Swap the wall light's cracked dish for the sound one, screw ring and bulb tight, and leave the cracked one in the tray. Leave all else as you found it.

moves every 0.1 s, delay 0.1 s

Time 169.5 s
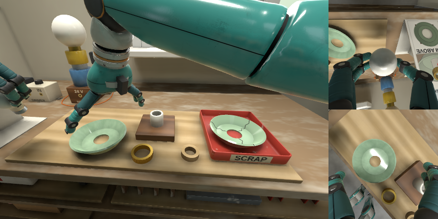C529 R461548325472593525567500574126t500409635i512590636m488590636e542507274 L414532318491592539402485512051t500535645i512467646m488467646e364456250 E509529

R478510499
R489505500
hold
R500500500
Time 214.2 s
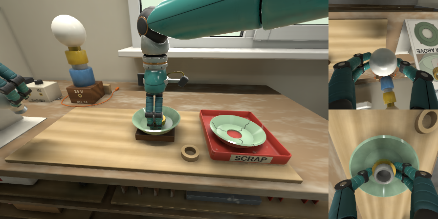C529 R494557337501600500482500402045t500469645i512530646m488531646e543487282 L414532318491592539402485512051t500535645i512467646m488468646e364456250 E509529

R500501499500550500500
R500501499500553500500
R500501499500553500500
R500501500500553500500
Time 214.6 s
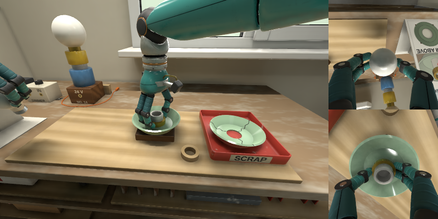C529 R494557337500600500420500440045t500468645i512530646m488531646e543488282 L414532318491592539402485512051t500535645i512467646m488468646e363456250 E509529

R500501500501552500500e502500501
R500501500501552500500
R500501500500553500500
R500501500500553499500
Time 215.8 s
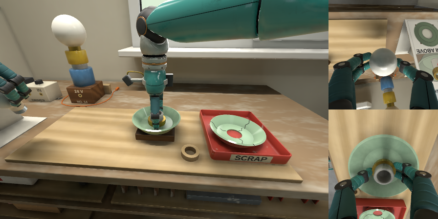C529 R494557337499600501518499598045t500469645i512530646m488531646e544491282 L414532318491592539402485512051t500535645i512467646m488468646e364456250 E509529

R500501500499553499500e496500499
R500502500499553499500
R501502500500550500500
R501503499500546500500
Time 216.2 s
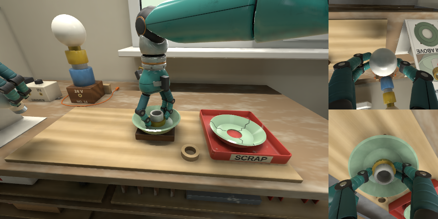C529 R494557337500600500582500557045t500469645i512530646m488531646e543492281 L414532318491592539402485512051t500535645i512467646m488468646e364456250 E509529

R501503499500540500500
R500503499500533500500
R500503499499528500500e497499499
R500503499499523500500
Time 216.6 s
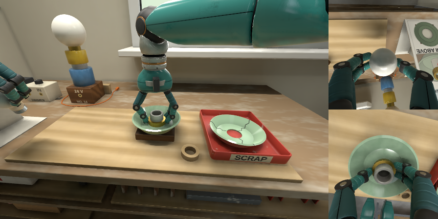C529 R494557338500600501600500505044t500469645i512530646m488532646e542492281 L414532318491592539402485512051t500535645i512467646m488468646e364456250 E509529

R500503499500516500500
R500503499500508500500i500488497m500482496
hold
hold
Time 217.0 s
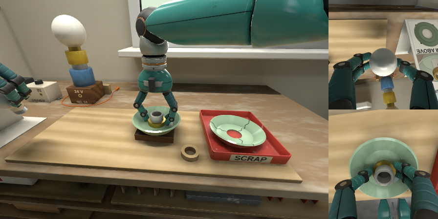C529 R494557338500600501599500487044t500469645i512529646m488532646e542492281 L414532318491592539402485512051t500535645i512467646m488468646e364456250 E509529

R499504499499509500500
R499504499500515500500
R499504499500511500500
Rt500519495m500483497
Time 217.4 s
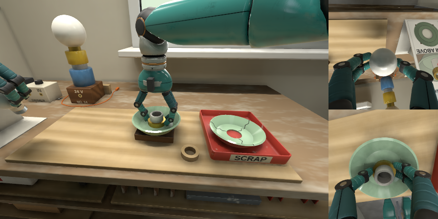C529 R494557338501600501597500475044t500470645i512529646m488533646e542492281 L414532318491592539402485512051t500535645i512467646m488468646e364456250 E509529

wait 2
R499502499t500510498i500494499m500491499
R499501499t500499500i500499500m500499500
R499500499t500498500i500502500m500501500
R499498498t500497500i500503500m500503500
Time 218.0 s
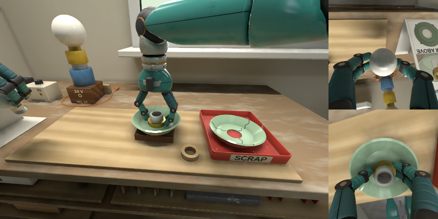C529 R494557338501600500596499474047t500468645i512530646m488534646e542492281 L414532318491592539402485512051t500535645i512467646m488468646e364456250 E509529

R499489499t500497500i500504500m500504500
R500477500t500492500i500509500m500508500
R504468498501500500500t500490500i500512500m500508500
R511465495502498500500i500510500m500505500 L502501500
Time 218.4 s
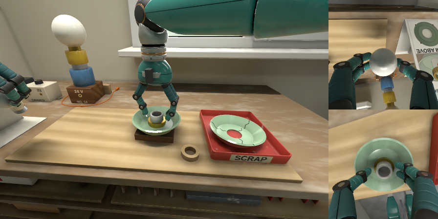C529 R494548337501600501596500473061t500461645i512538647m488541647e545490282 L414532318491592539402485512051t500535645i512467646m488468646e364456250 E509529

R523469491504495501500i500505500e543496504 L510501502498499499500
R533475487507493500500e555500500 L520500505497499499500
R541481483508491500500e560504494 L533500508496499499500
R546482480509489499500e562504488 L544500510494499498500
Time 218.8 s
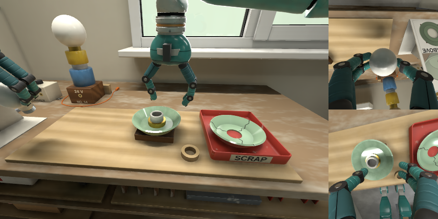C529 R508536332499599511598503483069t500457645i512543647m488542646e568490282 L423532320492593535401487511051t500535645i512467646m488468646e366467258 E509529

R550483479509489499500e563501483 L552500511493498497500
R550484479509489499500 L556500512493498497500
R550483479510489498500 L557500513492498498500e545526548
R549483479510489497500 L556499513492498498500
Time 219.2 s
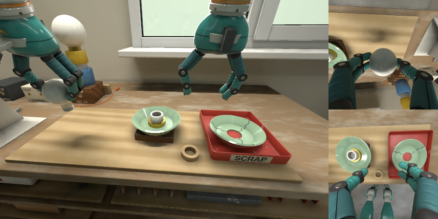C529 R530528323499596527600502500069t500457645i512543647m488542646e595489273 L447532325495597524401492510051t500535645i512467646m488468646e382483279 E509529

R545484481509490497500 L556499513493498498500
R541487483508491497500 L556502512493498497500
R532489487506493498500 L556504513493498497500
R523492491504495498500 L555506513493498498500
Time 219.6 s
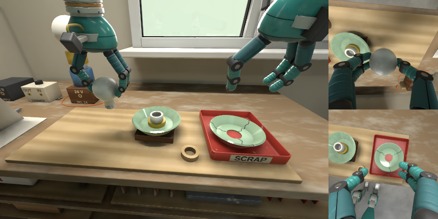C529 R547522316498592540599497513069t500457645i512543647m488542646e613486259 L472532330498599512400497507051t500535645i512467646m488468646e405489294 E509529

R513496495 L551508512494499498500
R504499498501499500500 L546510511495499497500
R500500500500500500500 L537509509496499498500
L526506506497499499500
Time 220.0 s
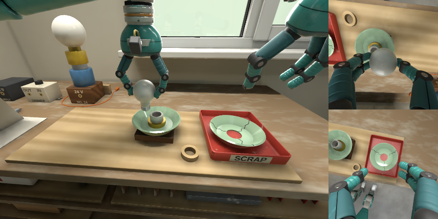C529 R551520315498591542599495515069t500457645i512543647m488542646e616485256 L492536334500600503400499506051t500535645i512467646m488468646e426491300 E509529

L514503503
L505501501500500499500
hold
L499500500
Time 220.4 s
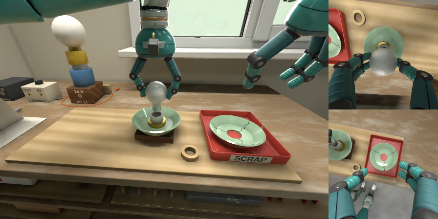C529 R551520315498591542599495515069t500457645i512543647m488542646e616485257 L496537335500600502400500505051t500535645i512467646m488468646e429491301 E509529

hold
L499503500499500500500
L498506500498500500500
L499510500498500500500
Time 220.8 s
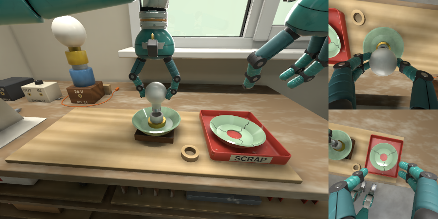C529 R551520315498591541599495515069t500457645i512543647m488542646e616485257 L496538335500600500400500505051t500535645i512467646m488468646e429491301 E509529

L500513500
L500509500
hold
L499502500
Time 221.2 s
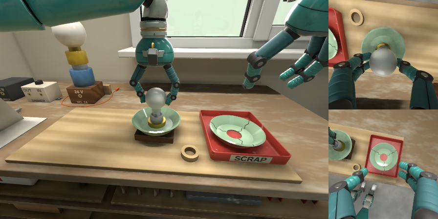C529 R551520315498591541599495515069t500457645i512543647m488542646e616485257 L496541335501600500400501505050t500535645i512467646m488468646e430493300 E509529

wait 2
L499502500500507501500
L499502500500518501500
R500500500 L499502501499534500500
L499502501499548500500
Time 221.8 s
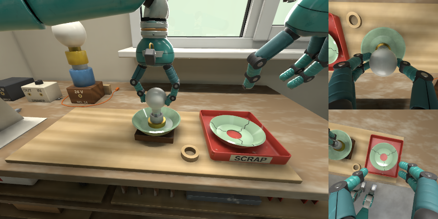C529 R551520315498591541599495515069t500457645i512543647m488542646e616485257 L496541335500600500403500525050t500535645i512467646m488468646e429491301 E509529

L499502501500555501500
L499502501500556501500
L499502501499556500500
L499502501500556500500
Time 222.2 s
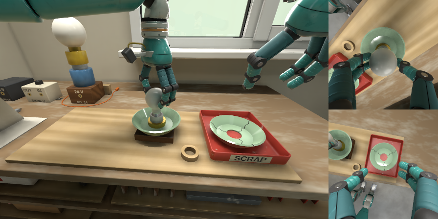C529 R551520315498591541599495515069t500457645i512543647m488542646e616485257 L496542335500600499452500588050t500535645i512467646m488468646e429488302 E509529

L499502501500557501500
L499502501500557501500
L499502501500556501500
L499502501500557500500
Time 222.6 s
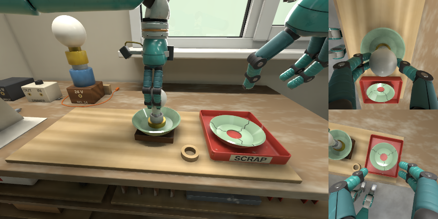C529 R551520315498591542599495515069t500457645i512543647m488542646e616485257 L496542335499600500535500594050t500535645i512467646m488468646e428485302 E509529

L499503501500557500500
L499503501500557501500
L499502501500557501500
L500503501499558501500
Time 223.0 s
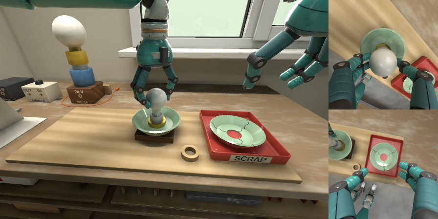C529 R551520315498591542599495515069t500457645i512543647m488542646e616485257 L496542335500600501594500535050t500535645i512467646m488468646e428482303 E509529

L500503501500556500500
L500502501500557500500
L500502501500557501500
L500502501500557501500
